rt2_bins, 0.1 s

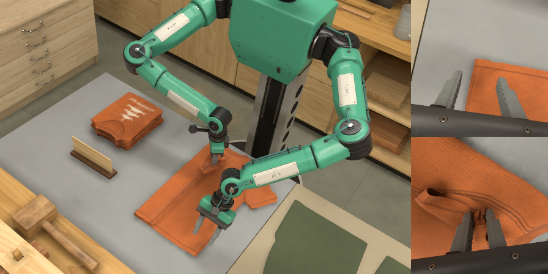R 435 16 24, -1 0 -100, -79 -62 0, 19. L 759 196 74, 48 -7 -88, 0 -100 8, 50. Base. Camera 1434 567 1304, -60 -36 -72, -58 81 8

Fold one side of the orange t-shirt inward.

0 128 128 128 128 128 128 220 128 128 128 128 128 128 140 128 128 128
